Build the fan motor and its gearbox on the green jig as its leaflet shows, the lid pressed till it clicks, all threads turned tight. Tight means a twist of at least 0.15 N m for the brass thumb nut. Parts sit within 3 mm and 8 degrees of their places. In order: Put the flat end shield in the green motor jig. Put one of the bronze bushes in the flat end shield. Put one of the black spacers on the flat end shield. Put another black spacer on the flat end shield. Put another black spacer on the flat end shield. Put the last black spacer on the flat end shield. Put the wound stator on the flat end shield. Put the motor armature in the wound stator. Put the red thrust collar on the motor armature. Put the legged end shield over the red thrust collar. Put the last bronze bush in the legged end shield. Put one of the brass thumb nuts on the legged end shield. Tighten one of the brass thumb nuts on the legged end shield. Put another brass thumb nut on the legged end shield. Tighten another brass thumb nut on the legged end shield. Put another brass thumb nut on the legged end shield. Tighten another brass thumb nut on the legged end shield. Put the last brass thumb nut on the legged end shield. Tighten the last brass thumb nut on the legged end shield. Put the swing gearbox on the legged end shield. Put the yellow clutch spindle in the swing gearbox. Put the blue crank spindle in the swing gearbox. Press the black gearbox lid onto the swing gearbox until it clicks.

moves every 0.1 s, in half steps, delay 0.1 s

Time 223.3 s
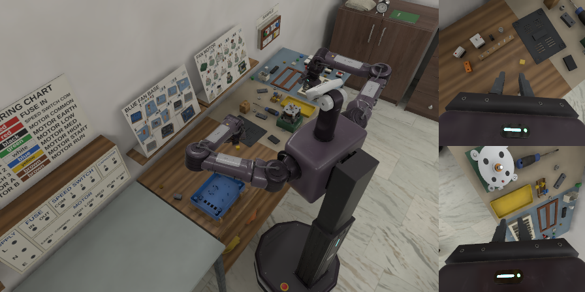C549 R604805615495594533442470576024e665734546 L493819531490586549598500520030e459737437

hold
hold
hold
L487502492
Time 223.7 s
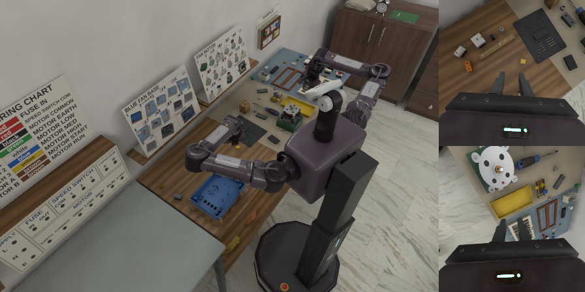C549 R604805614495594534441470575024e665734546 L492818531490586549598500520030e459737437

L471506484
L447512474500496500500
L427516466499492498500
L413518461497486500500e494508453
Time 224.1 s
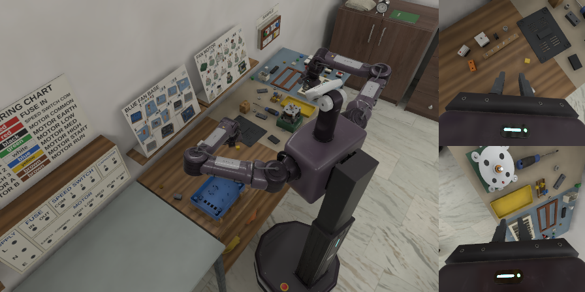C549 R604805614495594534442470575024e665734546 L484821528489587549598500522030e457739429

L405522457494482499500e496508456
L404522455496480498500e497510458
L402522455496476498500e499506464
L402522455494476499500
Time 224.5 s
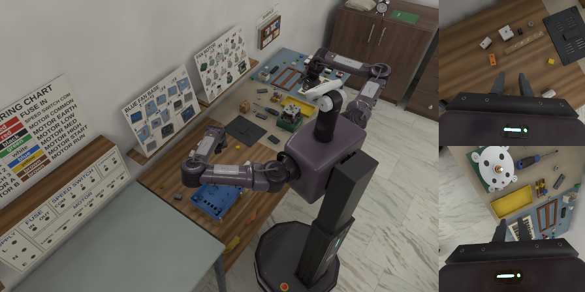C549 R604805614495594534442470575024e665734546 L463826519483588544593500535030e457740419

L403522456493476497500
L403524453495474496500
L404524455496474498500
L404522455496476498500e498504501
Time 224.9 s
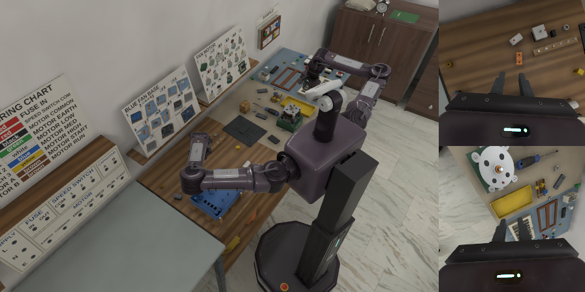C549 R604805614495594534442470575024e665734546 L441831510478591536585500553030e457743414

L406522454495476496500
L404520455495476496500
L404524455495476496500
L405522457496476498500
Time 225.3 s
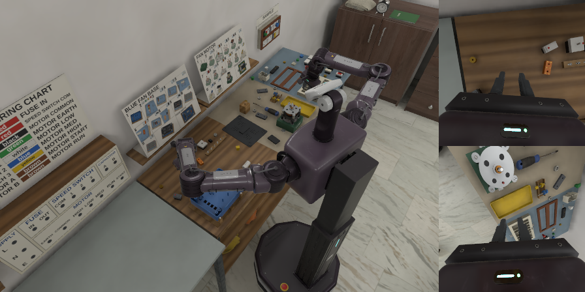C549 R604805614495594534441470575024e665734546 L420836501475592528574500567030e456744414

L408522457498478497500e501506529
L414520458498484497500
L420518464497488500500
L444526473
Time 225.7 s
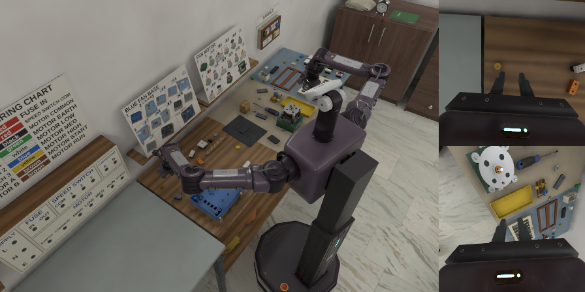C549 R604805614496594534441470575024e665734546 L400841492474594522564500577030e456747420

L467532484500496500500
L486530490
L497522495
L502512499
